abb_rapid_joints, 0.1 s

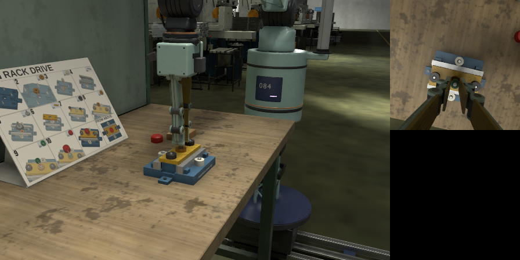R joints 1 62 67 0 52 83, 1020 -25 100, 0 0 -100, -100 -9 0, 21. Torso joints 235. Base. Camera 1849 387 401, -87 -39 -30, -41 91 1
MoveAbsJ [1.4,61.5,66.6,0.0,51.8,83.3], vmax, fine, tool0;
g_MoveTo 20.6;
Set_torso [235.4];
Set_base [0.0,0.0,0.0];

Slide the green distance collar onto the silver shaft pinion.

MoveAbsJ [1.4,61.8,66.7,0.0,51.4,83.3], vmax, fine, tool0;
g_MoveTo 11.0;
